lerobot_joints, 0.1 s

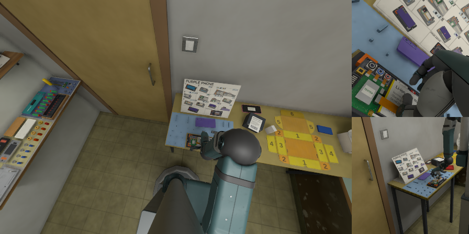R joints -86 62 119 -42 1, 81 471 32, 0 6 -100, 9 99 6, 10, tips 17 29 106, 18 65 108, 6 43 74. Torso joints 802. Base. Head 100 66. Camera -70 232 908, -7 40 -91, 98 18 0
{"j1.pos": -85.5, "j2.pos": 62.3, "j3.pos": 119.5, "j4.pos": -42.5, "j5.pos": 0.6, "grip.pos": 10, "thumb_x.pos": 17.1, "thumb_y.pos": 29.1, "thumb_z.pos": 106.0, "index_x.pos": 17.6, "index_y.pos": 65.0, "index_z.pos": 107.9, "middle_x.pos": 6.4, "middle_y.pos": 43.4, "middle_z.pos": 74.0, "t1.pos": 801.7, "forward.pos": 0.0, "left.pos": 0.0, "turn_left.pos": 0.0, "pan.pos": 100.4, "tilt.pos": 65.9}

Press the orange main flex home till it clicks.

{"j1.pos": -84.5, "j2.pos": 62.4, "j3.pos": 118.5, "j4.pos": -41.9, "j5.pos": 0.3, "grip.pos": 11, "thumb_x.pos": 17.4, "thumb_y.pos": 28.3, "thumb_z.pos": 106.3, "index_x.pos": 17.7, "index_y.pos": 64.4, "index_z.pos": 108.1, "middle_x.pos": 6.4, "middle_y.pos": 43.4, "middle_z.pos": 74.2, "t1.pos": 801.7, "forward.pos": -0.2, "left.pos": 0.0, "turn_left.pos": 0.0, "pan.pos": 100.2, "tilt.pos": 65.9}
